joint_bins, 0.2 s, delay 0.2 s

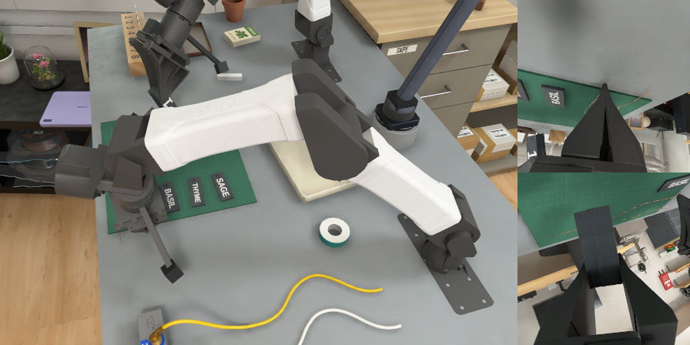R joints 14 5 120 4 72 5, 463 -141 90, 63 48 -61, -41 87 26, 31. L joints 16 50 59 59 63 -64, 535 119 11, 6 -50 -87, 99 12 0, 0. Camera 476 586 640, -20 -64 -74, -96 28 1

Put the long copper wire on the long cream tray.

128 128 128 128 128 128 97 127 127 125 135 128 127 0
